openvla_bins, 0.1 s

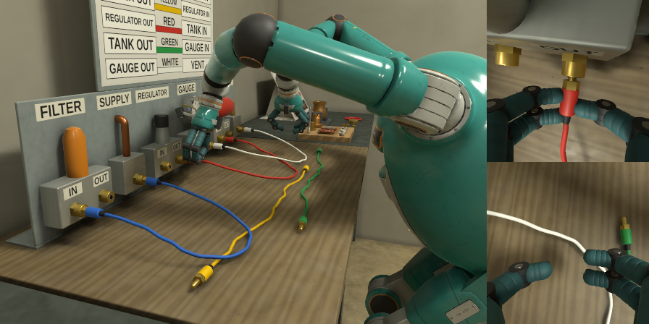R 152 -105 1328, 10 72 69, 97 8 -22, 30, tips 0 -24 130, 12 23 131, -12 23 131. L -127 3 1020, -27 96 8, 22 -2 97, 8, tips 0 14 129, 12 -12 131, -12 -10 130. Base. Camera 325, 1 -97 -26

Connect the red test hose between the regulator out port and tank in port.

128 128 128 128 128 128 61 128 128 128 128 128 128 128 128 128 126 128 128 127 128 128 0 128 128 128 128 128 128 128 128 128 128 128 128
